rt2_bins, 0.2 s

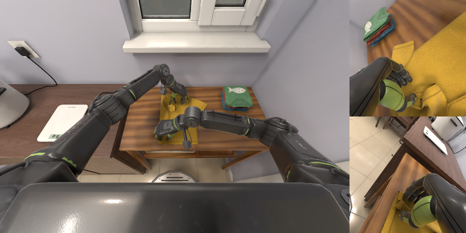R 325 53 26, 1 8 -100, 3 100 8, 25, tips 15 27 125, 21 67 126, 4 67 126, -12 66 122, -28 69 110. L 556 -23 31, 0 9 -100, 2 100 9, 25, tips 15 -27 124, 21 -67 125, 4 -67 125, -12 -66 122, -28 -69 110. Base. Head 0 57. Camera 93 0 596, 54 0 -84, 0 -100 0

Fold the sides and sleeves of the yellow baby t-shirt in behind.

0 128 124 129 118 128 128 153 128 126 128 128 130 128 128 130 128 128 133 128 129 131 128 128 125 129 118 128 128 153 128 130 128 128 126 128 128 125 128 128 125 128 128 125 128 128 128 128 128 128
